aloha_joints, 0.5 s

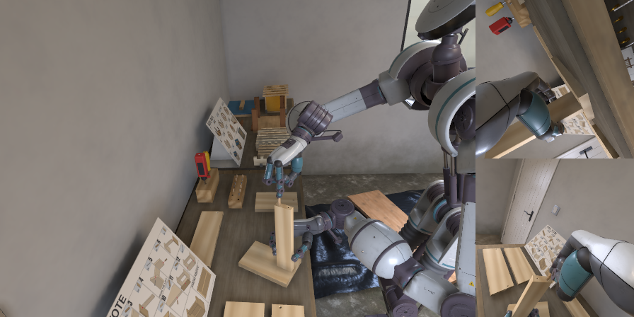R joints 72 16 -65 123 30 -77 52, 545 236 1160, 18 29 -94, 73 59 33, 0, tips 30 54 100, 26 60 154, 9 54 93. L joints 17 35 -51 122 -59 -84 -4, 532 243 918, 45 89 -9, -89 45 3, 48, tips 22 -23 153, 30 -91 154, 6 -91 155. Torso joints 545. Base. Camera 531 980 1704, 15 -86 -49, -99 -12 -9
[0.297, 0.616, -0.884, 2.125, -1.025, -1.467, -0.075, 0.40, 0.022, -0.023, 0.153, 0.030, -0.091, 0.154, 0.006, -0.091, 0.155, 1.261, 0.281, -1.138, 2.138, 0.532, -1.348, 0.907, 0.00, 0.030, 0.054, 0.100, 0.026, 0.060, 0.154, 0.009, 0.054, 0.093, 0.545, 0.000, 0.000, 0.000]

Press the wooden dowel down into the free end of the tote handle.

[0.297, 0.616, -0.883, 2.125, -1.024, -1.467, -0.074, 0.28, 0.026, -0.065, 0.140, 0.030, -0.064, 0.146, 0.007, -0.078, 0.152, 1.255, 0.283, -1.142, 2.137, 0.525, -1.342, 0.906, 0.00, 0.030, 0.055, 0.100, 0.025, 0.060, 0.153, 0.009, 0.054, 0.093, 0.545, 0.000, 0.000, 0.000]
